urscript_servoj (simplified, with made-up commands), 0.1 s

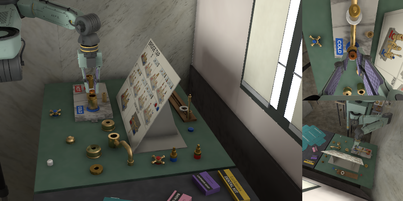R joints -94 108 78 140 -110 -84 43, 508 108 877, 0 1 -100, 100 2 0, 20. Torso joints 613. Base. Camera 427 -1116 1456, 22 86 -46, 97 -24 2
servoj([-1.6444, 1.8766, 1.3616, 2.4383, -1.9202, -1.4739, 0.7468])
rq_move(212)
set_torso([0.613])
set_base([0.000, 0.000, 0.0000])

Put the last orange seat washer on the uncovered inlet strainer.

servoj([-1.6385, 1.8720, 1.3848, 2.4447, -1.9042, -1.4600, 0.7404])
rq_move(223)
set_torso([0.612])
set_base([0.000, 0.000, -0.0001])
